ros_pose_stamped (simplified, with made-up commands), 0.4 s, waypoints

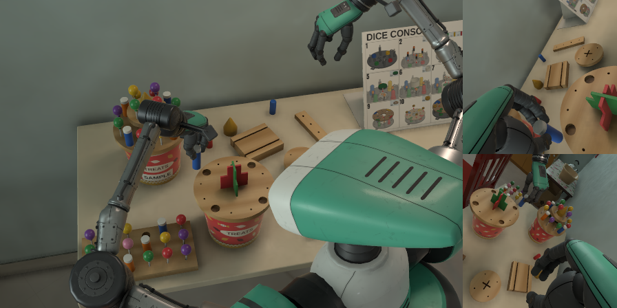R 479 -370 357, -1 0 -100, 49 87 -1, 22, tips 15 28 125, 24 65 126, 7 65 126, -10 40 66, -22 40 59. L 549 -10 232, 0 0 -100, -40 92 0, 12, tips 15 -34 124, 24 -62 125, 6 -61 125, -10 -43 56, -22 -41 51. Base. Camera -137 486 1126, 51 -45 -73, -66 -75 0
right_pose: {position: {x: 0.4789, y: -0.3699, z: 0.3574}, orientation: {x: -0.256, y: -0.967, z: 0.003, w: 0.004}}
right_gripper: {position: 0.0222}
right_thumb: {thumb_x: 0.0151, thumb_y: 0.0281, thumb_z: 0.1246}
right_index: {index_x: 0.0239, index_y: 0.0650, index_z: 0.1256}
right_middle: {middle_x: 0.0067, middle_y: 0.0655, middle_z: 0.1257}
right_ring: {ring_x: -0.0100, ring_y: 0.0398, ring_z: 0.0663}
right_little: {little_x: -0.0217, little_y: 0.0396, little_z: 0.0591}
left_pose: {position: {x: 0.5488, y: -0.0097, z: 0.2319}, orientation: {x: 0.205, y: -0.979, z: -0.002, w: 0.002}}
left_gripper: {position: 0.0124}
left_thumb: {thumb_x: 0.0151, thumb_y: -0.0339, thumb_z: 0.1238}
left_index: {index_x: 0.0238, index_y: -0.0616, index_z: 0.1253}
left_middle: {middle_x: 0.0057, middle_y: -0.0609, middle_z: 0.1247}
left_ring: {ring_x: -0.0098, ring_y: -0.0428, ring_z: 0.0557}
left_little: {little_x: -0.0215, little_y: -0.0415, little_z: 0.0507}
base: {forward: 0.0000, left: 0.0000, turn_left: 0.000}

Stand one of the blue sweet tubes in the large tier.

right_pose: {position: {x: 0.4785, y: -0.3701, z: 0.3570}, orientation: {x: -0.256, y: -0.967, z: 0.003, w: 0.004}}
right_middle: {middle_x: 0.0067, middle_y: 0.0650, middle_z: 0.1257}
right_little: {little_x: -0.0210, little_y: 0.0397, little_z: 0.0587}
left_pose: {position: {x: 0.4936, y: -0.0949, z: 0.2395}, orientation: {x: 0.205, y: -0.979, z: 0.001, w: 0.000}}
left_gripper: {position: 0.0003}
left_thumb: {thumb_x: 0.0163, thumb_y: -0.0457, thumb_z: 0.1198}
left_index: {index_x: 0.0225, index_y: -0.0545, index_z: 0.1231}
left_middle: {middle_x: 0.0055, middle_y: -0.0555, middle_z: 0.1227}
left_ring: {ring_x: -0.0099, ring_y: -0.0437, ring_z: 0.0553}
left_little: {little_x: -0.0212, little_y: -0.0415, little_z: 0.0507}
base: {forward: -0.0001, left: 0.0000, turn_left: 0.000}
